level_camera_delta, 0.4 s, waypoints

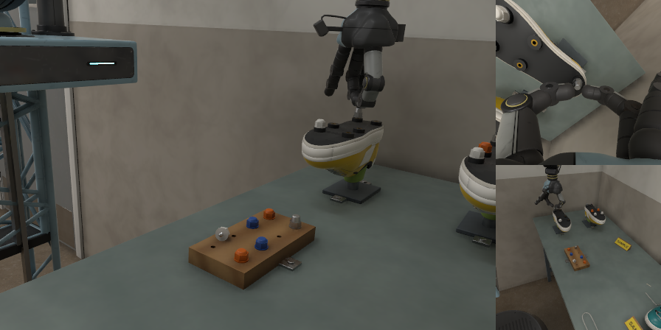R 221 115 802, 0 100 1, -5 -1 100, 10, tips 0 -18 158, 30 122 159, 0 15 160, -30 125 157. Camera 1083, 2 30 96, 100 -6 0

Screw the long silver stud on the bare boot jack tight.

R500501498500409500500t500500500i500503497m500500500r500500500
